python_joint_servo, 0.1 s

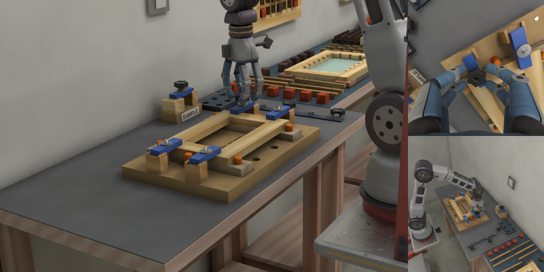R joints 14 14 112 0 54 -168, 764 -114 76, 0 0 -100, -90 44 0, 35, tips 18 -25 147, 18 26 147, -18 26 147, -18 -26 147. Torso joints 324. Base. Camera -60 1215 531, 55 -77 -34, -82 -57 -5
arm.servo_j([0.245, 0.248, 1.956, -0.001, 0.938, -2.933])
arm.gripper.move(0.035)
arm.move_thumb(0.018, -0.025, 0.147)
arm.move_index(0.018, 0.026, 0.147)
arm.move_middle(-0.018, 0.026, 0.147)
arm.move_ring(-0.018, -0.026, 0.147)
torso.move(0.324)
base.move(0.000, 0.000, 0.000)

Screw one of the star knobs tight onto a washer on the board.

arm.servo_j([0.245, 0.248, 1.956, -0.001, 0.938, -2.847])
arm.gripper.move(0.023)
arm.move_thumb(0.018, -0.018, 0.147)
arm.move_index(0.018, 0.019, 0.147)
arm.move_middle(-0.018, 0.019, 0.147)
arm.move_ring(-0.018, -0.019, 0.147)
